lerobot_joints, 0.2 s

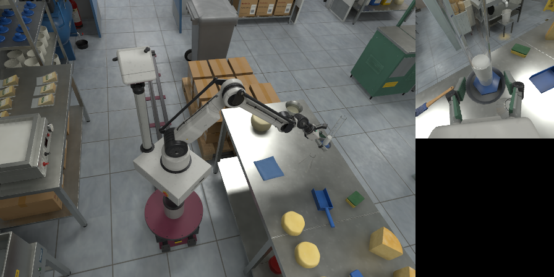R joints 41 39 125 -28 40 -145, 666 -652 1090, 38 -73 -57, -89 -46 -1, 86. Torso joints 348. Base. Camera -623 -642 2308, 53 35 -78, 63 -77 8
{"j1.pos": 41.0, "j2.pos": 38.9, "j3.pos": 125.4, "j4.pos": -27.6, "j5.pos": 40.0, "j6.pos": -145.1, "grip.pos": 68, "t1.pos": 348.1, "forward.pos": 0.0, "left.pos": 0.0, "turn_left.pos": 0.0}

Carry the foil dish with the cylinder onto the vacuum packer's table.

{"j1.pos": 42.9, "j2.pos": 32.1, "j3.pos": 130.1, "j4.pos": -27.6, "j5.pos": 40.1, "j6.pos": -145.8, "grip.pos": 58, "t1.pos": 348.1, "forward.pos": 0.1, "left.pos": 0.2, "turn_left.pos": 0.0}
